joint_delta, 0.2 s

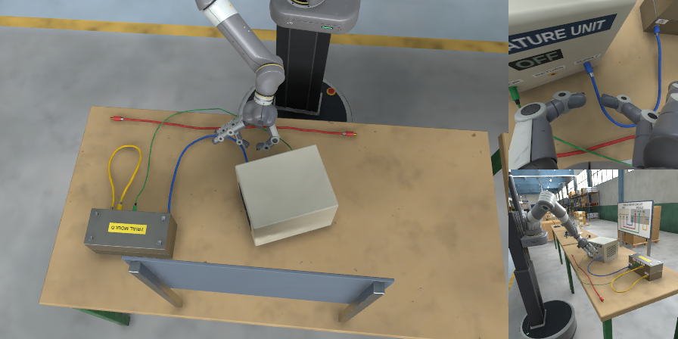R joints 66 64 57 137 56 -59 18, 553 -92 971, 56 -12 -82, 2 -99 15, 22, tips 0 -24 158, 30 125 157, 0 21 161, -30 125 157. Torso joints 918. Base. Camera 1247 93 2408, -39 -10 -91, -19 98 -3

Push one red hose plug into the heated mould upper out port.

R498481489473559469535499t500501500i500500500m500500500r500500500 B500500500
